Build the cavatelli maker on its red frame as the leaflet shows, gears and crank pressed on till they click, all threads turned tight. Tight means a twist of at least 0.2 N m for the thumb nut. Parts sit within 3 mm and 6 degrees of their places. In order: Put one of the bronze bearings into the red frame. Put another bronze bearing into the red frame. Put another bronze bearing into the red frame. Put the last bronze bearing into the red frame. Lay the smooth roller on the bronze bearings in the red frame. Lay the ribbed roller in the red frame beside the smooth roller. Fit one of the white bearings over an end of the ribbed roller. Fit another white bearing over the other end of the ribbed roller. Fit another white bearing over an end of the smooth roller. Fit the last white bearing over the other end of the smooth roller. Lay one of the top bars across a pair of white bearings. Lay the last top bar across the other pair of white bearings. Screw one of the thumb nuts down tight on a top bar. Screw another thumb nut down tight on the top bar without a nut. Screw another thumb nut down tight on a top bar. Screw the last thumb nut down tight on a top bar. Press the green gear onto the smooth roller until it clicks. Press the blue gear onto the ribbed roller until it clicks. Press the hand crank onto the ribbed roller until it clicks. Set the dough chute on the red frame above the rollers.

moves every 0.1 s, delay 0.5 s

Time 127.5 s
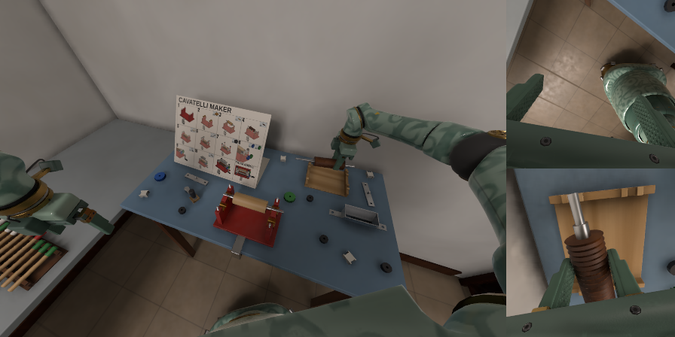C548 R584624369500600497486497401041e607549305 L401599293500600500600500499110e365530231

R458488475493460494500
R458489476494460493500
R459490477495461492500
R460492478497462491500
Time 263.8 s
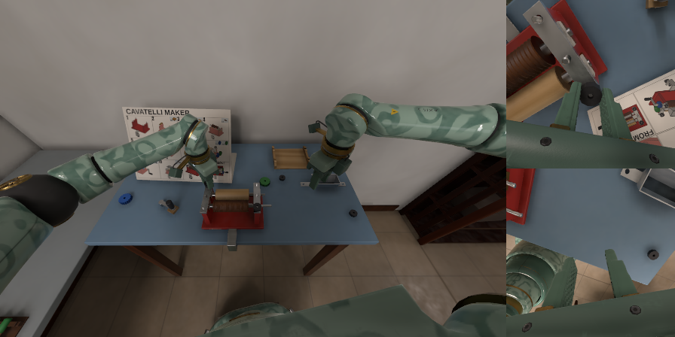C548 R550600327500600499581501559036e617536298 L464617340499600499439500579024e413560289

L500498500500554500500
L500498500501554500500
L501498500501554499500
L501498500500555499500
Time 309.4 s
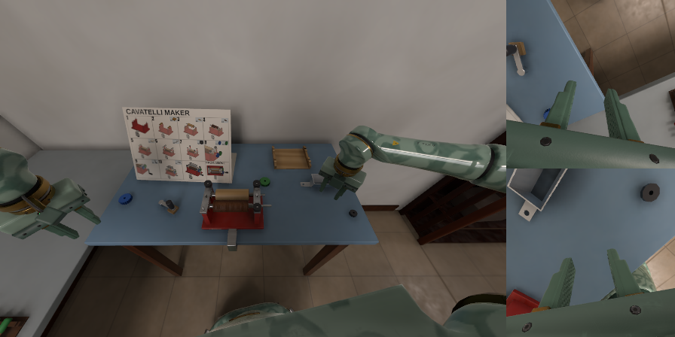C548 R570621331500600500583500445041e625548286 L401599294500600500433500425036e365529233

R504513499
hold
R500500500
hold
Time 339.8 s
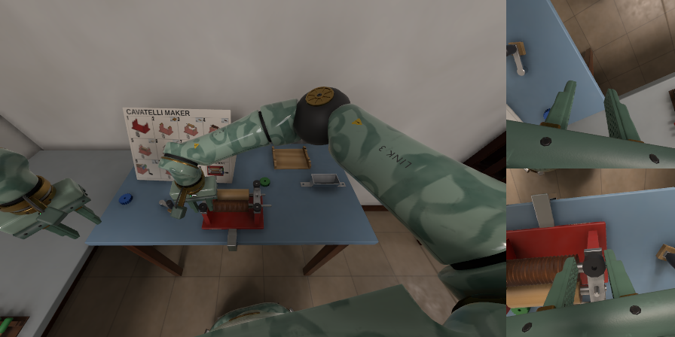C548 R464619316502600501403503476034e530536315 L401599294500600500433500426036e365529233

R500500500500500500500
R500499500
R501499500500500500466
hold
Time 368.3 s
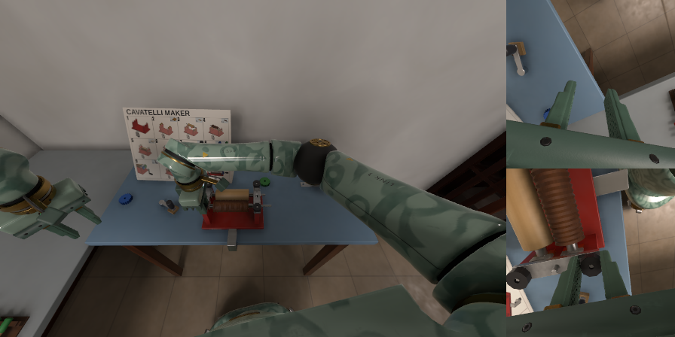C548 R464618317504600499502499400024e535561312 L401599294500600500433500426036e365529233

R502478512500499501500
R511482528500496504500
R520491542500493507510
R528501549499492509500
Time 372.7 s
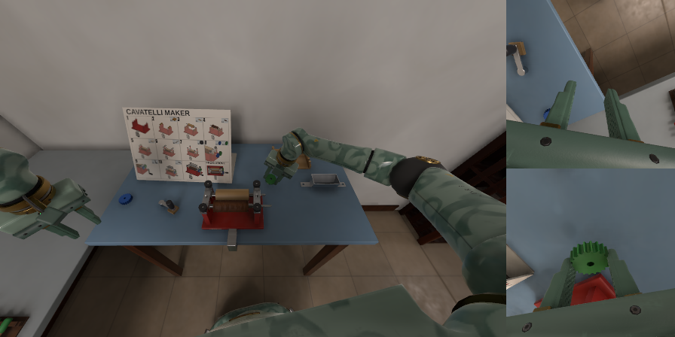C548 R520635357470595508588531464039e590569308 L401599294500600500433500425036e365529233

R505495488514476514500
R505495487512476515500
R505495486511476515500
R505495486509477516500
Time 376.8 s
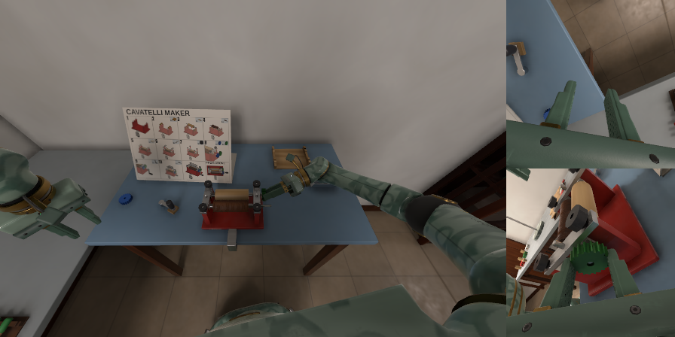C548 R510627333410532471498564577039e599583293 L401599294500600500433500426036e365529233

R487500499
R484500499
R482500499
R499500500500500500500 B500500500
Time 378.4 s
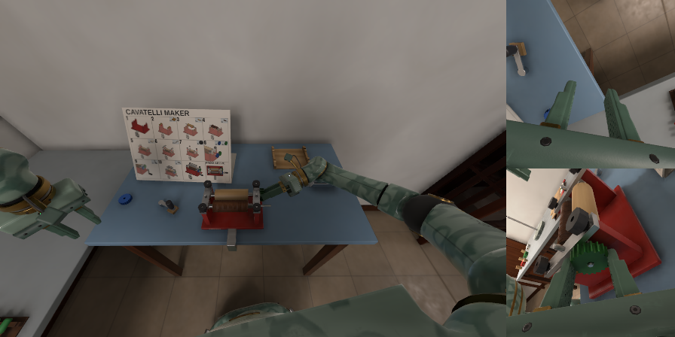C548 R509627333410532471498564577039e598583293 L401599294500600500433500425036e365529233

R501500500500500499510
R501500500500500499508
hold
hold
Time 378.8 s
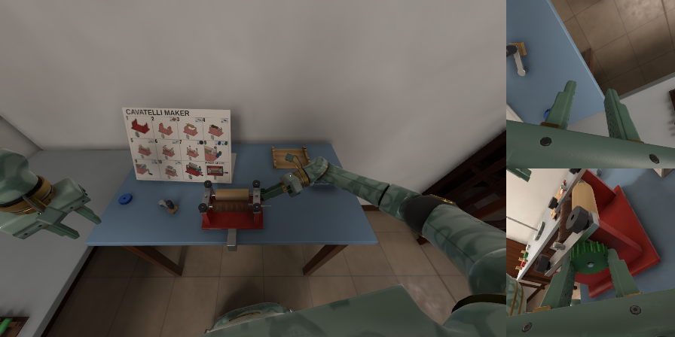C548 R510627333410532471498564577039e599583293 L401599294500600500433500426036e365529233

R502498501 L500497500
R512494504 L500486500
R522486506 L501472500
R522471506 L501459499
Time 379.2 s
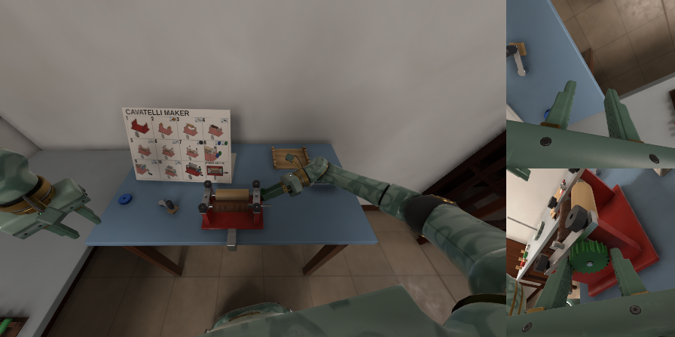C548 R510627333410532471498564577047e599583293 L401599294500600500433500426036e365529233

R515458504 L501453499
R507455501 L500455499
R501460500500500501500 L500462500
R497470499 L500470500
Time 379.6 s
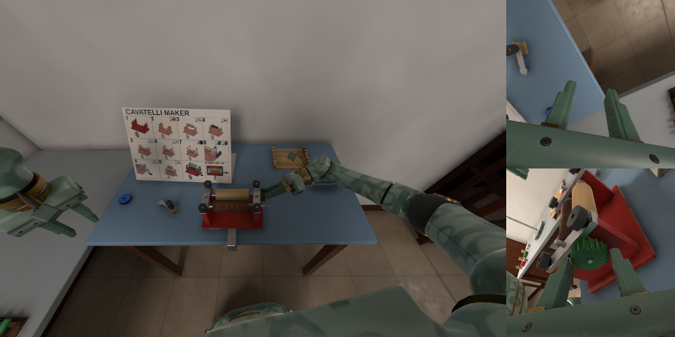C548 R514625334410533471499564577047e600582293 L401595294500600500433500426036e365528232

R496478498 L500478500
R497488498 L500489500
hold
hold
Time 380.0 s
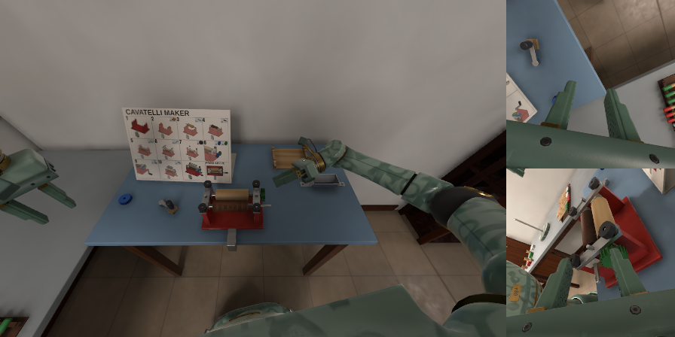C548 R519609335410533471499564577047e608575292 L401577294500600500433500425036e366524231

hold
L500499499
B500501500
B502507500
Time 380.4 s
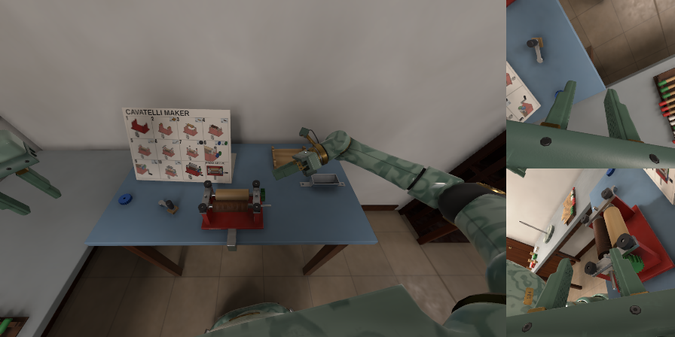C548 R518601335410533471499564577047e610572293 L401569294500600500433500425036e366521231

L500500500 B505518499
B509530498
L496502500500500499500 B512541498
L497501500 B514549498
B516557497
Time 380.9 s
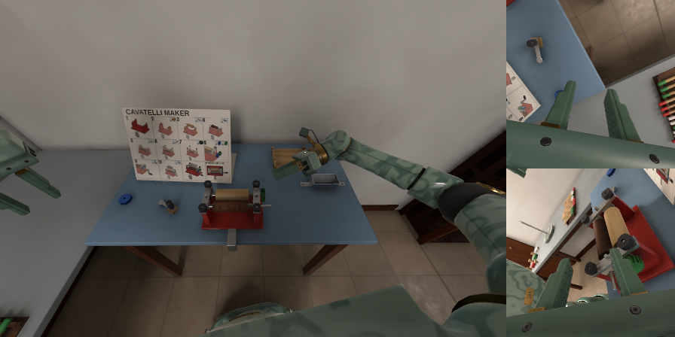C548 R518601335410532471498564577047e610572293 L401569294499600500433499425036e366521231

B518561497
B519564497
B518563497
B517559497
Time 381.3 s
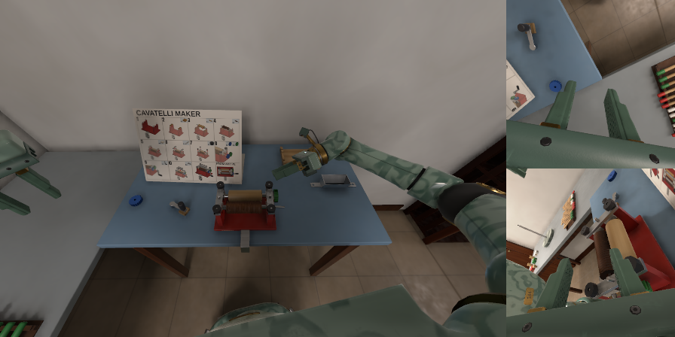C548 R518601335410532471498564577047e612572292 L401569294500600500434500425036e369521231

B516554497
B514546497
B511537498
B507527499
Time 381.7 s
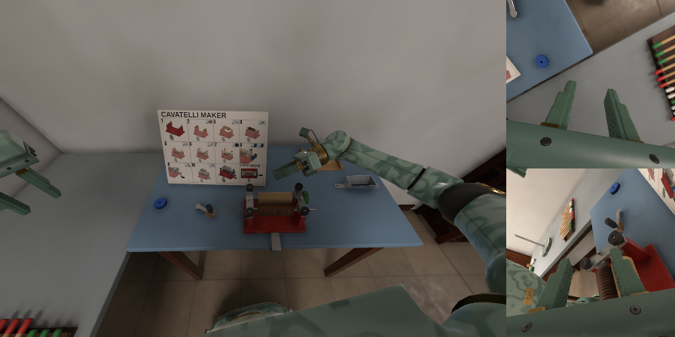C548 R518601335410532471499564577047e613572292 L401569295500600500433500425036e370521230

B504515500
hold
hold
hold
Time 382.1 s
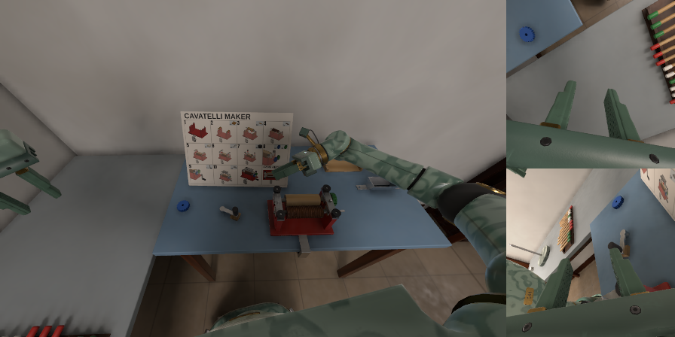C548 R518601335410533471499564577047e612572292 L401570295500600500433500425036e369521231

hold
hold
B502501498
B506503491
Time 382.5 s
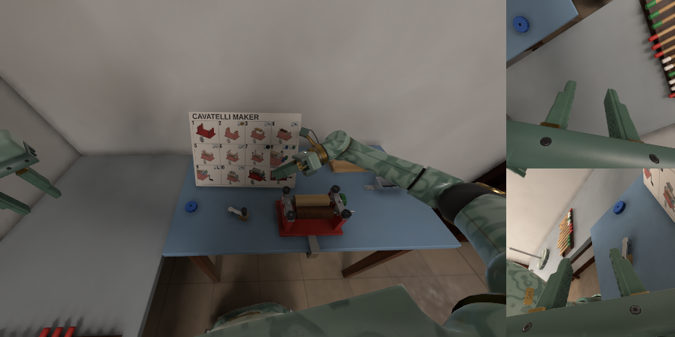C548 R518601335410532471499564577047e610572293 L401569295500600500433500425036e366521231

B512505482
B518508474
B522510469
B524510467
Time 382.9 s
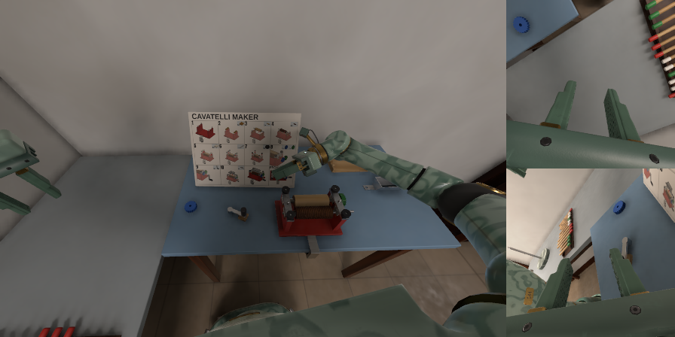C548 R518601335410532471499564577047e610572293 L401569295500600500433500425036e366521231

B523510468
B520509472
B515507479
B509504488
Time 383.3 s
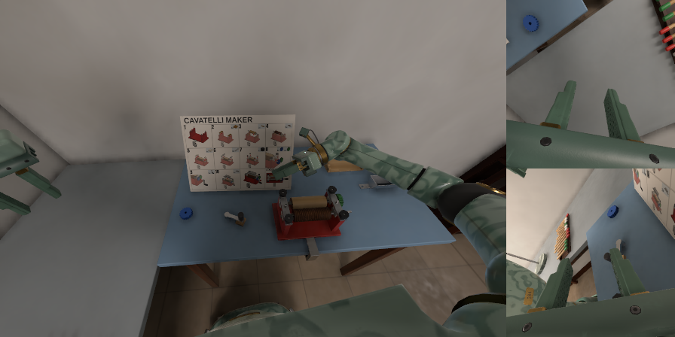C548 R518601335410532471499564577047e610572293 L401569295500600500433500425036e367521228

hold
hold
hold
hold
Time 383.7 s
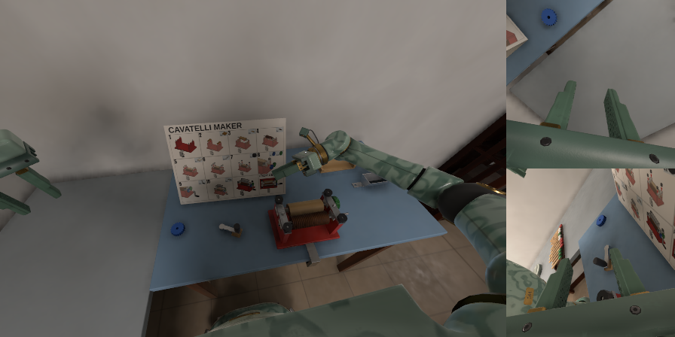C548 R518601335410532471499564577047e610572292 L401569294500600500433500425036e367521229

hold
R486505496500505497500
R472509491500510493500
R467511491499516488500
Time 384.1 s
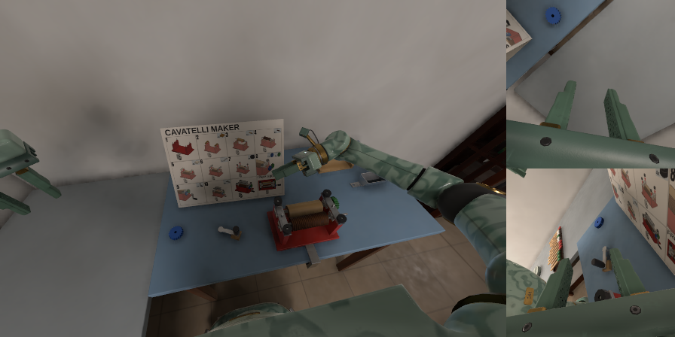C548 R518601335410532471498564577047e610572293 L401569295500600500433500425036e366521231

R470511493497521485503
R474510494496523485500
R475509493495523485500
R474509492494523485500
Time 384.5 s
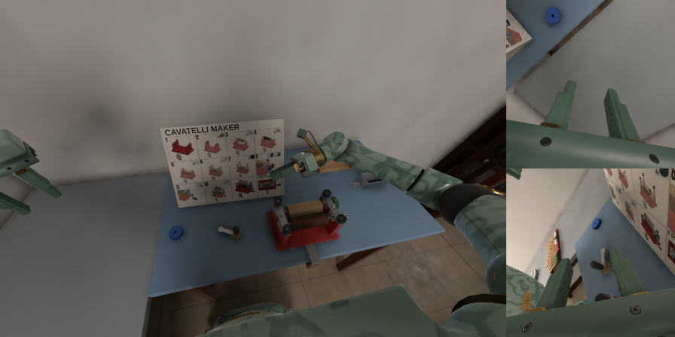C548 R514603334410535475504564577047e610572292 L401569294500600500433500425036e366521231

R474509491492524485504e476507516
R474511492490525485500e466514516
R474511493488527485503e457514519
R472511491487528486500e449510521
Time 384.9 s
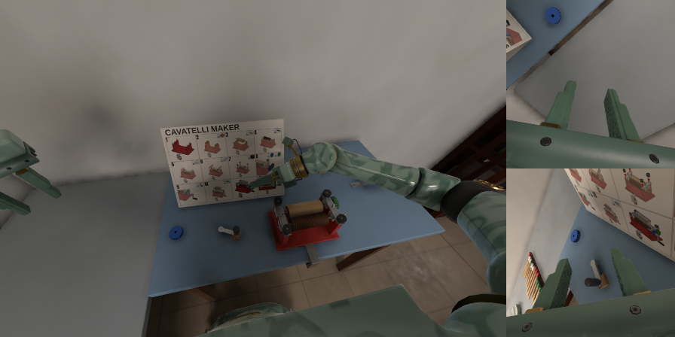C548 R502608331416554499540562568050e610571293 L401569295500600500433500425036e366521231

R472512490485529487503
R470512488483530488500e440500519
R469512486481530489500e439489520
R468512485479531491500e441481518
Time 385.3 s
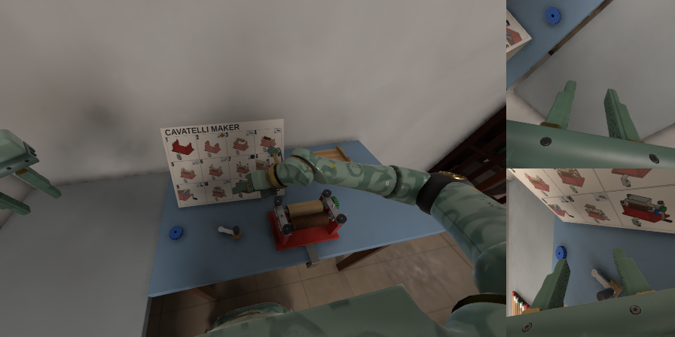C548 R491613328434573518572556540057e600573300 L401569295500600500433500425036e366521231

R467512484477532493500e444480512
R465511483476533497500e450489503
R463511483476533500503e456505492
R461512482476533503500
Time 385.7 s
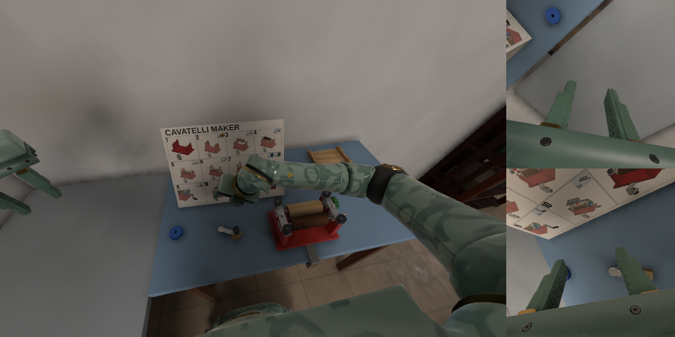C548 R478618323458588523589545493060e577576309 L401570295500600500433500425036e366521231

R461512483477533505500e469519483
R461513484479530508500e475519482
R462514486483526509500
R469517489489518507500
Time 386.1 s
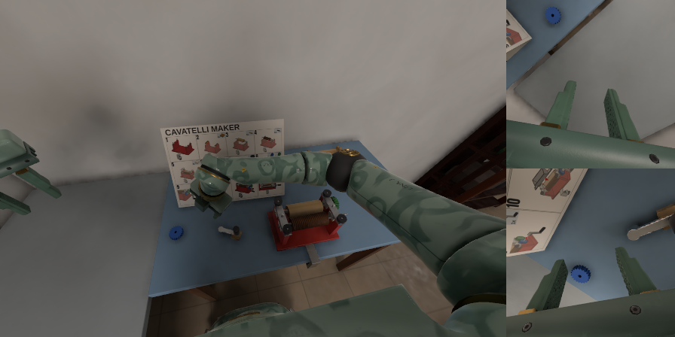C548 R463623317473596508576526440061e554569314 L401569295500600500433500425036e366521231

R479520493495509504500
R490515497499503502500
hold
hold
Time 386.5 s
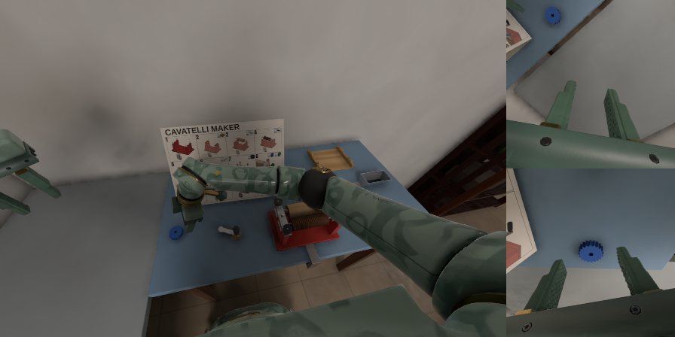C548 R446628310466593491539505408063e539576307 L401569294500600500433500425036e366521231

hold
R500500500
hold
R498504500
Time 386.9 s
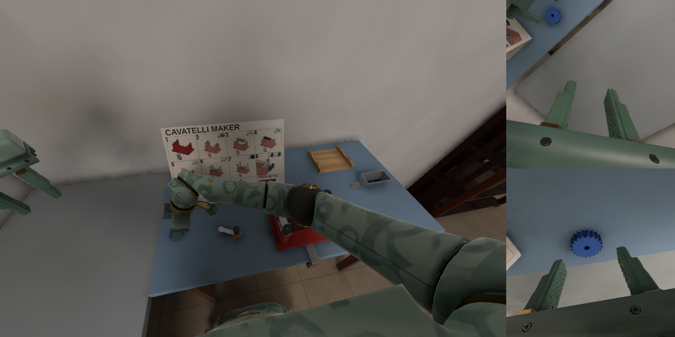C548 R439635307460591488526499404063e532582300 L401569295500600500433500425036e366521231

R493516501500501500500e492499496
R490523501500502500500e487500493
R491520500e488502491
R494514499
R497507499
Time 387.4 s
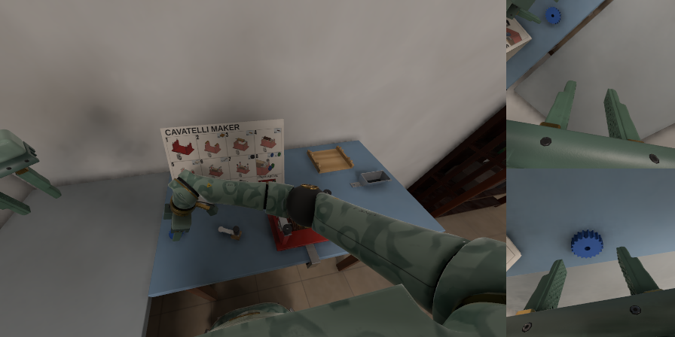C548 R439635307460591489527500404063e532582300 L401569295500600500433500425036e366521231

R499503499500500501460
R500501500500500501460
R500500500500500500460
R500499500500500500490
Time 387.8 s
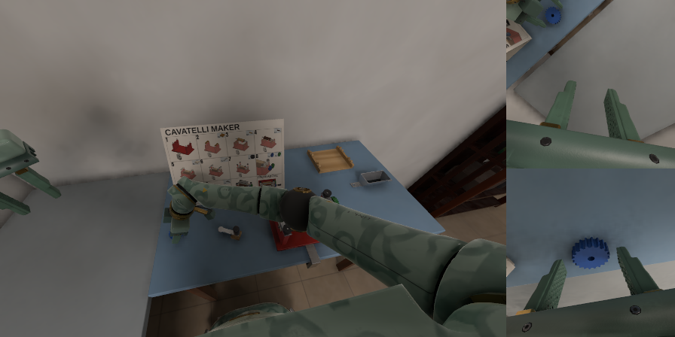C548 R435642307460591489525500403063e528582297 L401569294500600500433500425036e366521231

R502494501500500500490
R508481503500500500490
R518469507499500498500
R535465511496500496500
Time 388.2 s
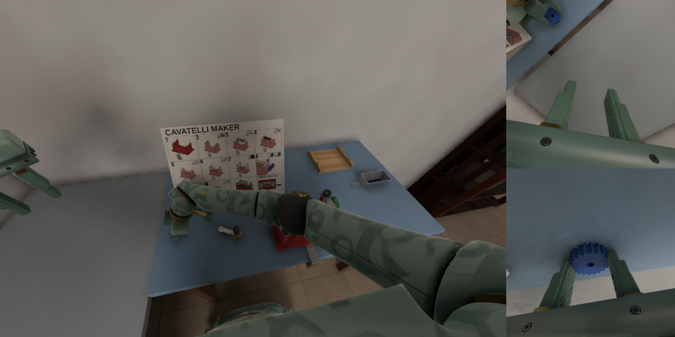C548 R434645307459591489525500403039e527583295 L401569295500600500433500425036e366521231

R548465512492500493500
R555467511488500490500
R558468508485500487500
R560470505484500486500
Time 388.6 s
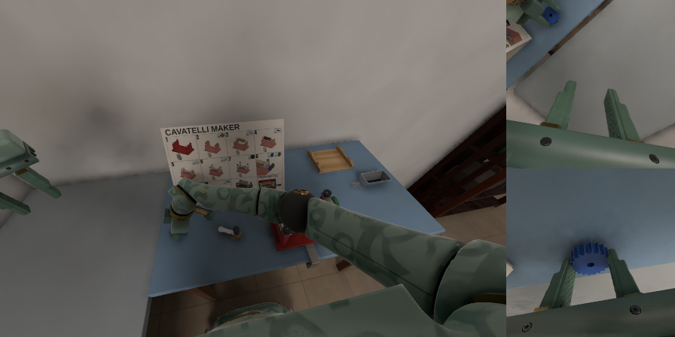C548 R435641308459591489525500403039e529582297 L401569294500600500433500425036e366521231

R561472504484504486500
R561473503483512487500
R561474501483519488500
R561476499482523489500
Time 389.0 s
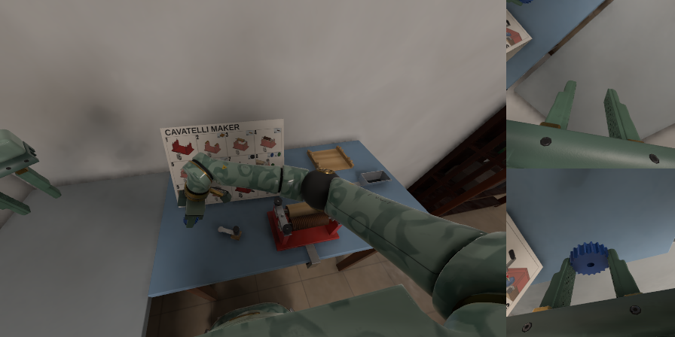C548 R453627313467593481524488404039e543576308 L401569294500600500433500425036e366521231

R561477498481525491500
R560478497480526493500
R560479497480526495500
R559481496480526496500
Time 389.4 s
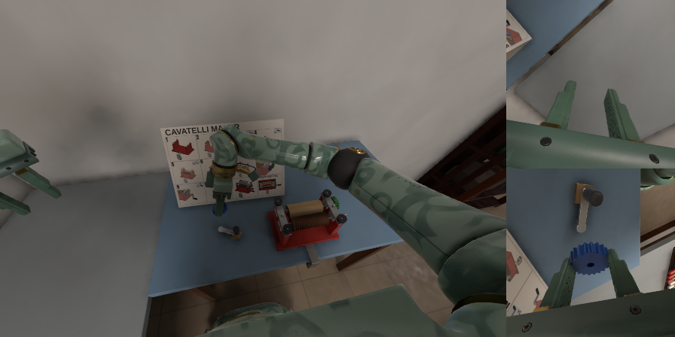C548 R479615315482591462511463408039e558567315 L401569294500600500433500425036e366521231

R560483496480527498500
R559485496480527500500
R557486496481526502500
R555488497483526504500
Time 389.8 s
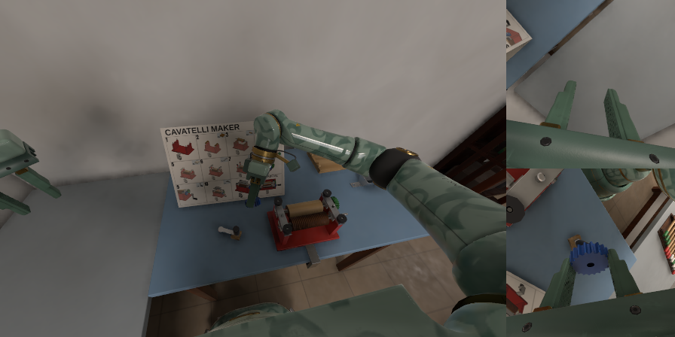C548 R504606314476581447474442423039e582567312 L401569294500600500433500425036e366521231

R554491497484526505500
R552494497485525506500
R550496498486524508500
R549499499488524509500
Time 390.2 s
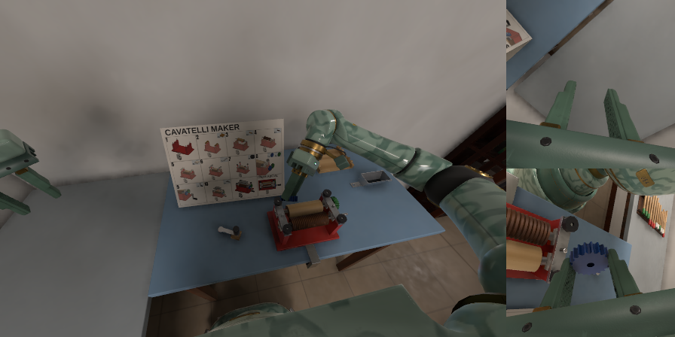C548 R529599313456566439448426457039e607567298 L401569294500600500433500425036e366521231

R549503500489523509500
R548506500490523509500
R546511501492523509500
R545518503494524508500
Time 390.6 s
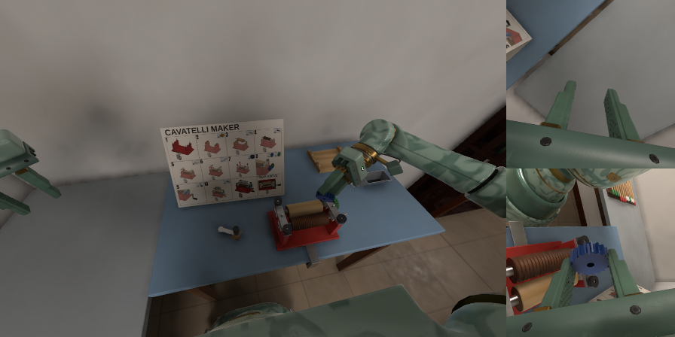C548 R551595312430548448445416497039e627561278 L401569294500600500433500425036e366521231

R542527505497524506500
R537539507499524503500
R526546509500522501500
R511549511500517500500
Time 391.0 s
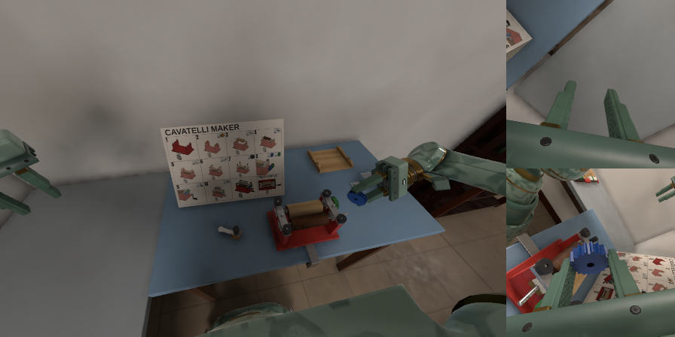C548 R572596311409529470462412529039e636546265 L401569295500600500433500425036e366521231

R496544510499511500500
R484531506
R482517503500502500500
R489506501
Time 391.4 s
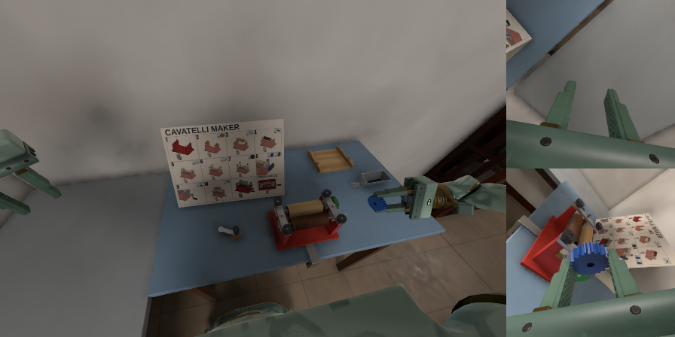C548 R590607313402520502483412543039e637543262 L401569295500600500433500425036e366521231

hold
hold
hold
R498499499
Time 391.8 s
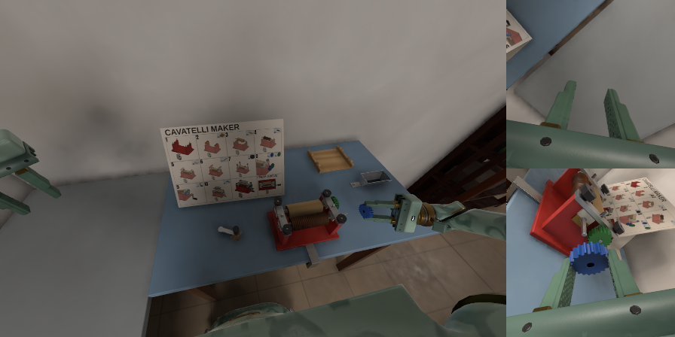C548 R591625317404520519491412546039e634557261 L401569294500600500433500425036e366521231

R495499499500501500500
R494499499
R495500499
R495499499501501500500
R494499499
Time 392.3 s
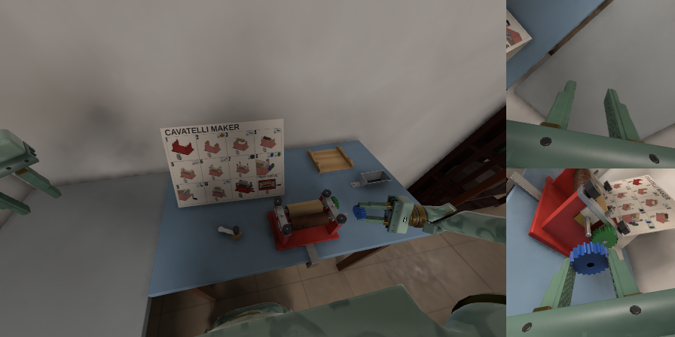C548 R588626317404520520491412546039e634558261 L401569294500600500433500425036e366521231

R494499499
R494500499
R495500499500501500500
R494499499501501500500
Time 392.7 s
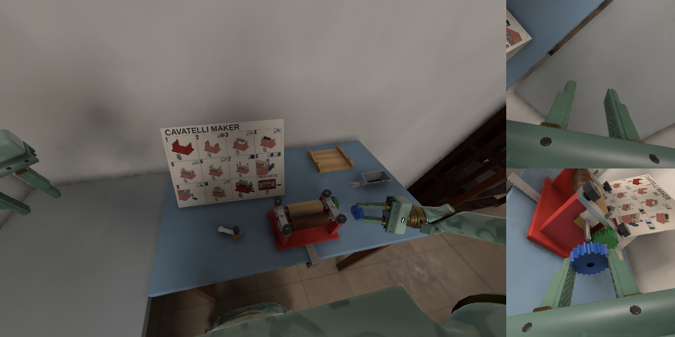C548 R586626317404520521491412546039e634558261 L401569295500600500433500425036e366521231

R494499499
R494499499
R494500499
R495500499
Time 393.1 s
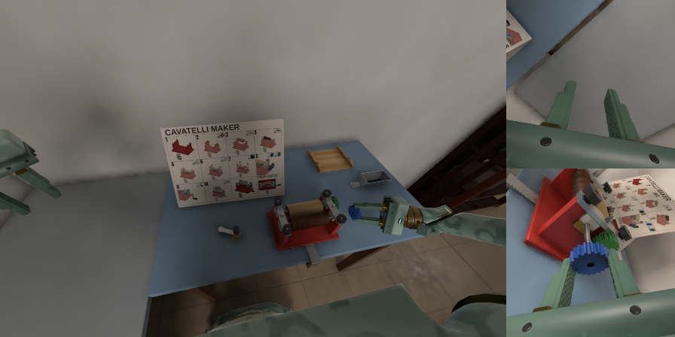C548 R583626316404520522492411545039e635557261 L401569295500600500433500425036e366521231

R495500498
R494499498
R494499499
R495499499
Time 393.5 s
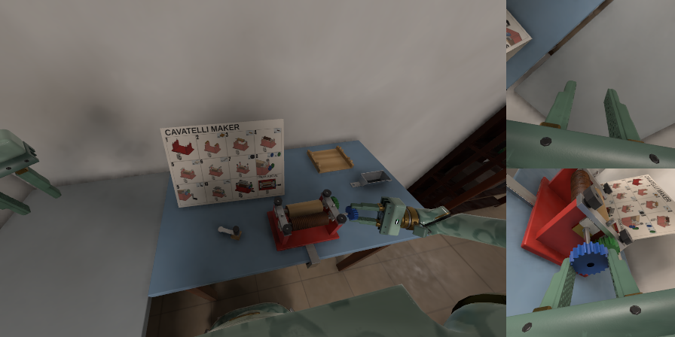C548 R581626316405520523492411545039e635556260 L401569295500600500433500425036e366521231

R494500499
R494500498
R494499498
R495499499
